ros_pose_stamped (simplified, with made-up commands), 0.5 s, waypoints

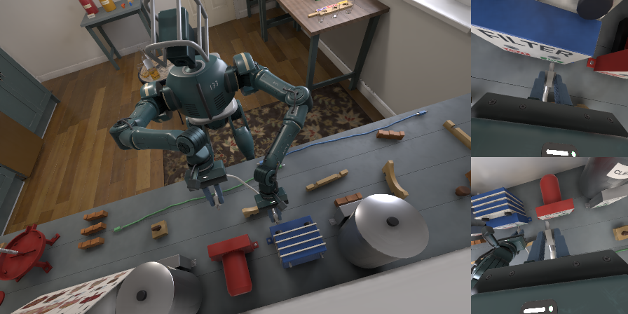R 603 -30 292, 43 0 -90, -1 -100 0, 19. L 634 140 60, 42 0 -91, 1 -100 0, 19. Base. Camera 885 77 880, -58 -2 -82, 23 96 -19
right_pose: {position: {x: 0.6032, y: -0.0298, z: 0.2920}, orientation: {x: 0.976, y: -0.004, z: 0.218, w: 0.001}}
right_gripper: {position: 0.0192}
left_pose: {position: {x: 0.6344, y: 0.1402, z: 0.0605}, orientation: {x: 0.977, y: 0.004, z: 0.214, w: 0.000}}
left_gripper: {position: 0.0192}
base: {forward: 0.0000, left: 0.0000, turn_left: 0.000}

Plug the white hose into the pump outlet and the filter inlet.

right_pose: {position: {x: 0.6029, y: -0.0299, z: 0.2921}, orientation: {x: 0.976, y: -0.004, z: 0.217, w: 0.000}}
right_gripper: {position: 0.0001}
left_pose: {position: {x: 0.6366, y: 0.1398, z: 0.0608}, orientation: {x: 0.977, y: 0.003, z: 0.215, w: 0.000}}
left_gripper: {position: 0.0003}
base: {forward: -0.0001, left: 0.0000, turn_left: 0.000}
